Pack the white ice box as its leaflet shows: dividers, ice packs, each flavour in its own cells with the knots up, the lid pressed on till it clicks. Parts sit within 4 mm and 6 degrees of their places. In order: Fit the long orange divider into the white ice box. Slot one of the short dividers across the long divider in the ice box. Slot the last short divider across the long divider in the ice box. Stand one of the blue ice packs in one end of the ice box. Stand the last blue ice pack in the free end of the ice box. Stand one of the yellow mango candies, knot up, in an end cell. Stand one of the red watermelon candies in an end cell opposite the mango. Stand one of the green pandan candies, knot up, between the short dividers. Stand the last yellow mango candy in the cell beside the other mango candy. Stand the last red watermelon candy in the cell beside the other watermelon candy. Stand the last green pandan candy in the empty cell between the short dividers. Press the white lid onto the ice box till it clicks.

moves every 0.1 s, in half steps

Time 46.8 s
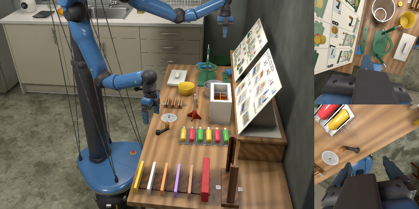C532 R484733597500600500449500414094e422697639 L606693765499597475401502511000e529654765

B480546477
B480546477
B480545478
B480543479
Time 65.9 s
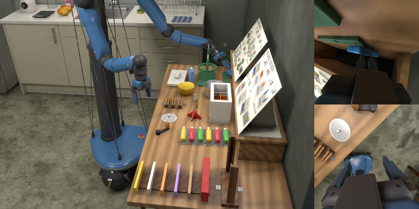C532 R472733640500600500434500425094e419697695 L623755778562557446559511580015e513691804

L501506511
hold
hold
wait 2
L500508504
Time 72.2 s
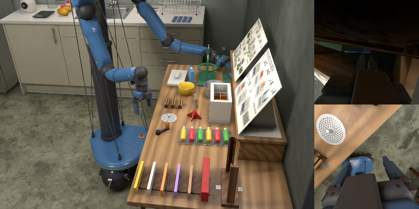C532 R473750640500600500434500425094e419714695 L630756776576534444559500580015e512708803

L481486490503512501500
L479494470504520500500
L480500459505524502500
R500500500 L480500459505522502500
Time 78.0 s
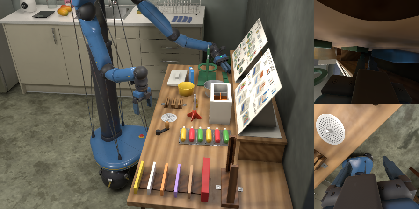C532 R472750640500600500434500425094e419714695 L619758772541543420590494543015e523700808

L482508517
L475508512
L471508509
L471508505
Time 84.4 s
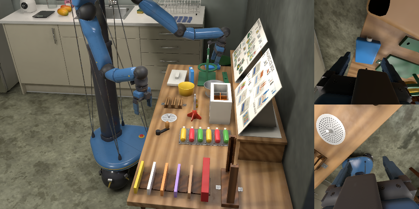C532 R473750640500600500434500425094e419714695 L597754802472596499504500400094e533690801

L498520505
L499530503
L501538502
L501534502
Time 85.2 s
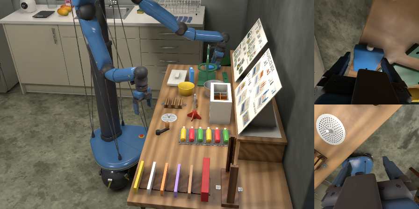C532 R473750640500600500434500425094e419714695 L597764802472596499504500400094e535688801

L498500501502502499460
L500500500502502499460
L500500500500500500460
hold
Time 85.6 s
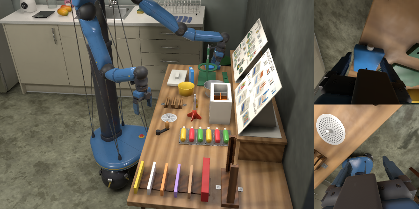C532 R473750640500600500434500425094e419714695 L596764802472596499504500400081e535689801

L500498500500500500460
L500498500500500500460
L500498500500500500490
L500498500500500500490
L500498500500500500490
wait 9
L500482500
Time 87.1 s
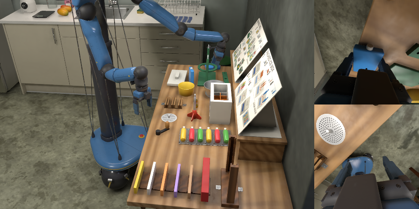C532 R473750640500600500434500425094e419714695 L597764802472596499504500400074e535689801

L500466500499502498500
L500458504499508494500
L499458507499518485500
L495468512496532472500
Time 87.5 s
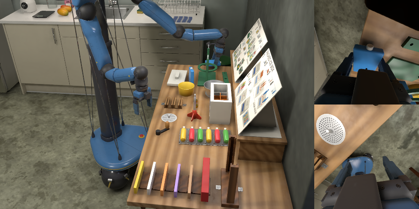C532 R473750640500600500434500425094e419714695 L597756803479598500497499400074e530694801

L490480515494544464500
L484482516489554456500
L476476511481562449500
L465472503473566446500
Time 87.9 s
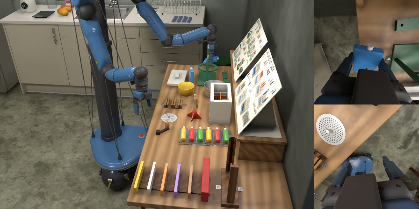C532 R473750640500600500434500425094e419714695 L593751806511599493457498410074e509709804

L451470495462564443500
L441470489452558442500
L437474485443546442500
L440480483436532446500
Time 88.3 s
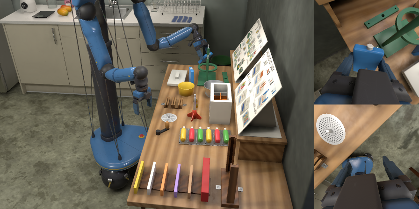C532 R472749640500600500434500425094e419714695 L581746804540577450422499437074e484718807

L447486483433516448500
L460490490441504455500
L476492497458498469500
L487496501474496482500
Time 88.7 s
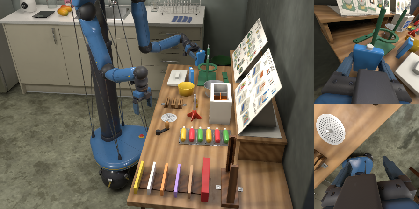C532 R472750640500600500434500425094e419714695 L572743801555533423419501442074e472720804

hold
hold
L500498500
hold
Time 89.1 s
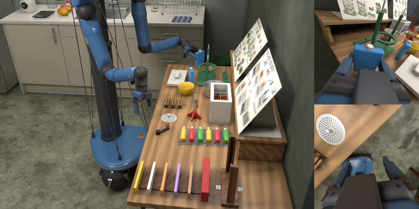C532 R473750640500600500434500425094e419714695 L571743802557528423419500441074e471720803

L500502500
L499510498
L499518498
L499524498497500499500
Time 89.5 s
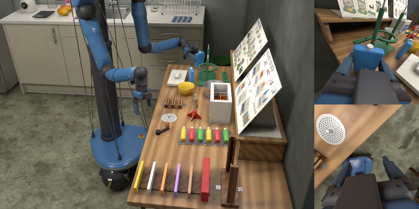C532 R473750640500600500434500425094e419714695 L571746801557528422419500441074e472720804

L500524500
L500518500500500500500
L500510500
L500504500
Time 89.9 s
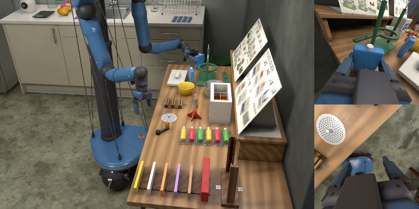C532 R473750640500600500434500425094e419714695 L571750801557527422419500441074e472720804

hold
hold
L500500500500500500521
hold
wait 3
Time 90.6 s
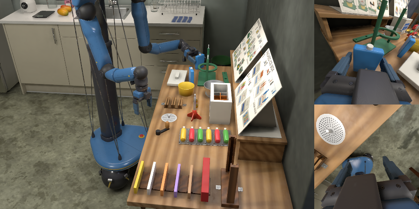C532 R473750640500600500434500425094e419714695 L572750801557527422419500441093e472720804

hold
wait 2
L496496505
L489492513
L480488527
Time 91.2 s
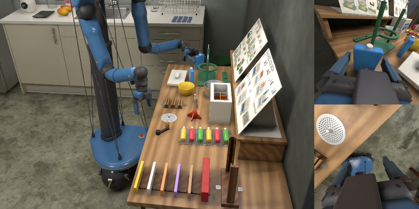C532 R473750640500600500434500425094e419714695 L570749803557527422419500441094e472720804

L470482541
L470480544
L475484534
L486490519
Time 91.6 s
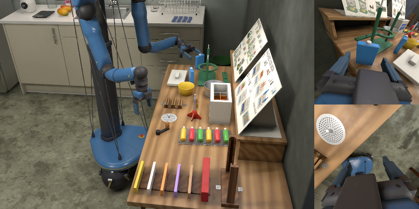C532 R472750640500600500434500425094e419714695 L564746811557527422419500441094e471720804

L495496507
hold
hold
hold
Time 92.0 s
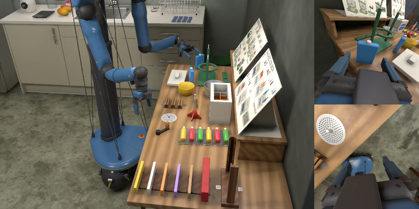C532 R473750640500600500434500425094e419714695 L564745812557527422419500441094e471720805

R500496500 L500496500
R500486500e500488500 L498488501e500488500
R500474500e500472500 L497474499e500472500
R500462500e500462500 L500460500e500460500
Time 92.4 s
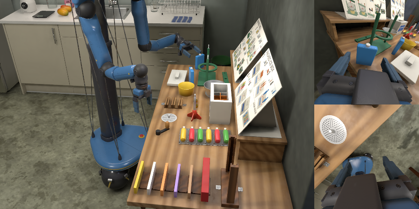C532 R473745640500600500434500425094e419711695 L564741812557527422419500441094e471717805

R498450501e502458499 L500450500e500458500
R498448501e502458499 L500448500e500458500
R500456500e500458500 L500456500e500460500
R500458500e500460500 L500458500e500460500
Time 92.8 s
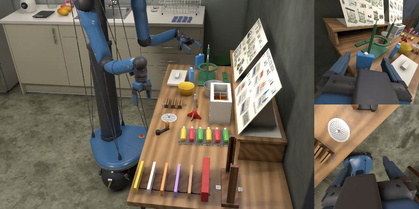C532 R473734640500600500434500425094e419701695 L564730812557527422419500441094e471708805

R500460500e500460500 L500460500e500460500
R500460500e500460500 L500460500e500460500
R498460501e500460500 L500460500e500460500
R498460501e500460500 L500460500e500460500
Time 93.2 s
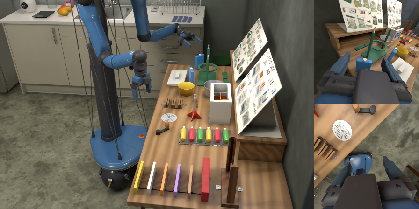C532 R472725640500600500434500425094e419692694 L564721812557527422419500441094e471699805

R500462500e500460500 L498462501e500460500
R500468500e498460501 L498468501e501460502
R500478500e497468504 L500478500e501466502
hold
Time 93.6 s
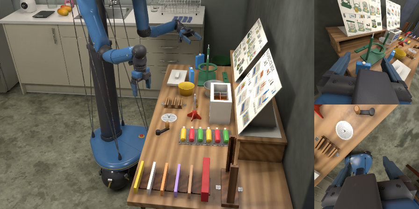C532 R472719640500600500434500425094e419684695 L564715812557527422419500441094e471690805

hold
hold
hold
hold
L502508492510504510490
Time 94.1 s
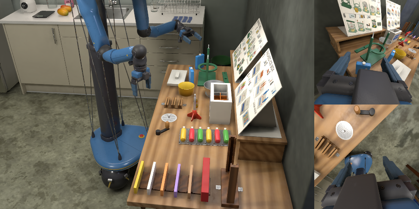C532 R473720640500600500434500425094e419684695 L564715812557527422419500441094e471690805

L507520480525508521464
L515536469545512537500
L518546463564514549460
L519542469572510552460
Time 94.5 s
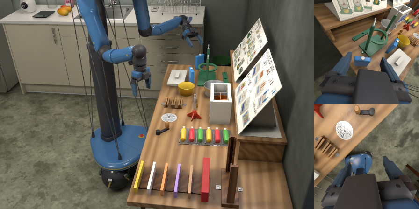C532 R472719641500600500434500425094e419684695 L567723806538564433415496448080e475690805

L517536477576506552460
R500500500 L517526486579498548469
L516514491575492541500
L511504496557490528500
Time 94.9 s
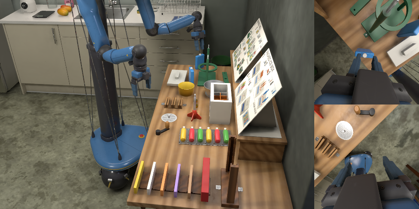C532 R473720640500600500434500425094e419684695 L570729802507598482417496445035e489688803

L508498498538492516500
L503498501520496507500
hold
hold
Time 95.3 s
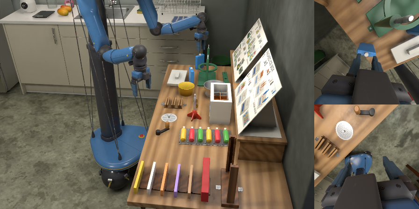C532 R473720640500600500434500425094e419684695 L572729801500600500419500441035e493686800

hold
hold
hold
L502500499
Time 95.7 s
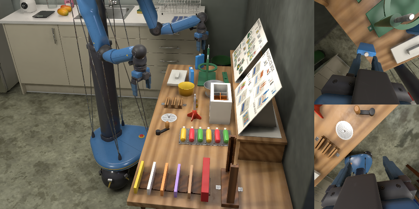C532 R473720640500600500434500425094e419684695 L572729801500600500419500441035e493686800

hold
L500500500
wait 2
L498508501500498500500
L498518501
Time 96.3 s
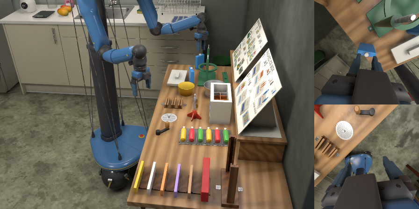C532 R472720640500600500434500425094e419684695 L572730801500600500420500441035e493686800

L499532503500498500500
L499540503
L498534501
L498524501
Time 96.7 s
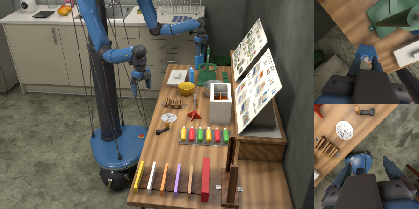C532 R473720640500600500434500425094e419684695 L572737802500600500420500440035e492687800

hold
hold
L500500500500500500466
hold
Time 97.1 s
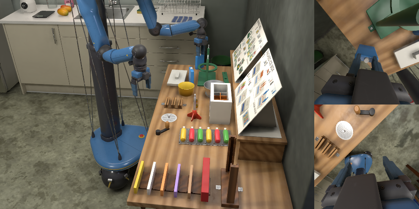C532 R472720640500600500434500425094e419684695 L571739802500600500420500440035e492687800

hold
L500498500
hold
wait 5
L500496500
